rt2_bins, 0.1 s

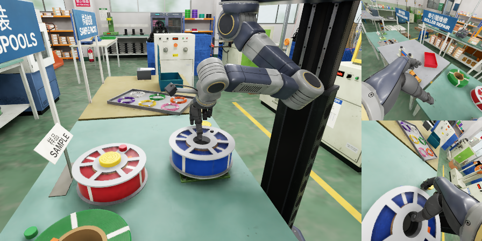R 287 -181 105, -4 -2 -100, -59 -80 4, 88, tips 14 -5 124, 24 98 126, 7 98 125, -10 41 63, -22 40 58. L 390 306 352, 39 -61 -69, -86 -50 -4, 96, tips 15 12 123, 21 -106 124, 4 -106 125, -13 -107 122, -28 -104 102. Base. Camera 746 246 428, -61 -67 -43, -74 67 0

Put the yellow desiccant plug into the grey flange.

0 127 128 138 128 128 128 24 128 128 128 128 128 128 128 128 128 128 128 128 128 128 128 128 128 128 128 128 128 0 128 128 128 128 128 128 128 128 128 128 128 128 128 128 128 128 128 128
